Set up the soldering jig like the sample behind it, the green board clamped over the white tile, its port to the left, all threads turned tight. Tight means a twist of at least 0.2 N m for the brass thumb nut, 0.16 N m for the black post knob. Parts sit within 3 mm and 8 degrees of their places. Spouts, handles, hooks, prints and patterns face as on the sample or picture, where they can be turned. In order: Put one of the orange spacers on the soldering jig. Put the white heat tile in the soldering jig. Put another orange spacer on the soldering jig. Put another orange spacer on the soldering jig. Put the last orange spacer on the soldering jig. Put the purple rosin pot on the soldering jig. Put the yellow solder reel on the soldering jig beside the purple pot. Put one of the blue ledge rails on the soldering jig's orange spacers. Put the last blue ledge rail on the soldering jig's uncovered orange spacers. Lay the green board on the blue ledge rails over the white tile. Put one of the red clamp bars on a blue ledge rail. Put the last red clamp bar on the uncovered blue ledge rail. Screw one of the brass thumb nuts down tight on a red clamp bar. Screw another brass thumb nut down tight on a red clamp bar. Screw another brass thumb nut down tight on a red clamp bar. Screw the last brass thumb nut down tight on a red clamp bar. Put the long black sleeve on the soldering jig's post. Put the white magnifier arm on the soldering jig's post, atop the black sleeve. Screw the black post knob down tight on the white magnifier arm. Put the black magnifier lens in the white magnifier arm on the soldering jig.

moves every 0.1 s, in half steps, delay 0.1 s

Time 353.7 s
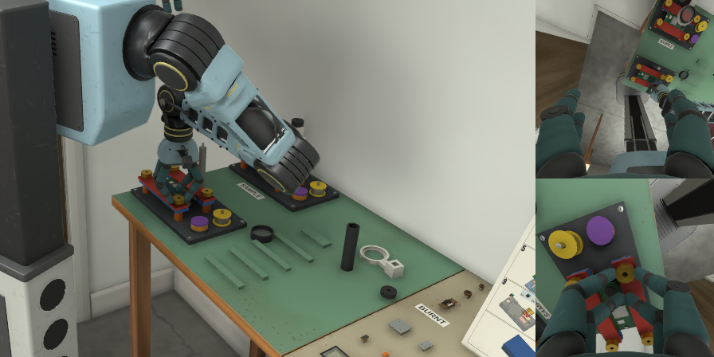C527 R465674568500600500403500476020t518483631i519518631m481506627r481493627e518625514 L442581612500600500586500449112t519566631i519434631m481434631r481566631e367539616

R522500495500640500500i499484494
R519500492500616500500i499484494
R511500493501576498500i499484494
R507500495501542498500
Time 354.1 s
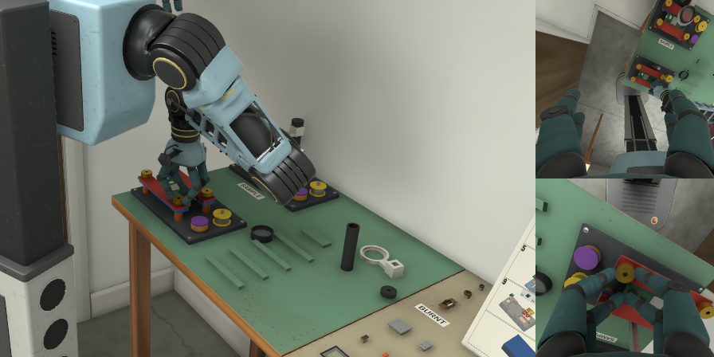C527 R469674568500600500412500547020t519483631i519518631m481506627r481493627e516628509 L442581612500600500586500449112t519566631i519434631m481434631r481566631e367539616

hold
hold
hold
hold
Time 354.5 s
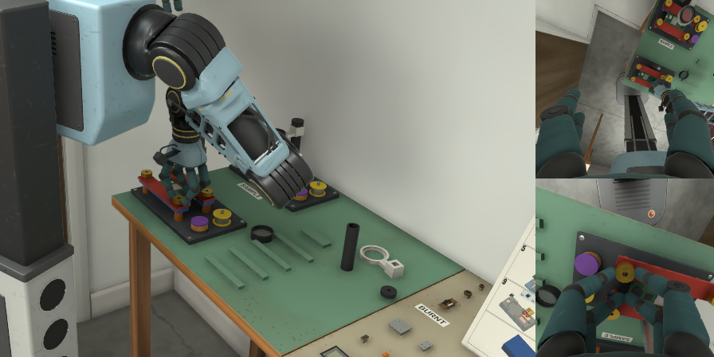C527 R469674568500600500418500558020t519483631i519518631m481506627r481493627e515629508 L442581612500600500586500449112t519566631i519434631m481434631r481566631e367539616

Rt500506498i499488496m500498499r500502499
R500500497500498500500t500502500i500496499m500499500r500501500
Rt500499500i500501500m500501500r500499500
R498498499500494500500t500497500i500503500m500503500r500497500
R494498501500470500500t500495500i500505500m500505500r500495500
R490494500500438500500t500493500i500506500m500512502r500489502
R482488496500400500500t500496500i500504500m500513503r500488503
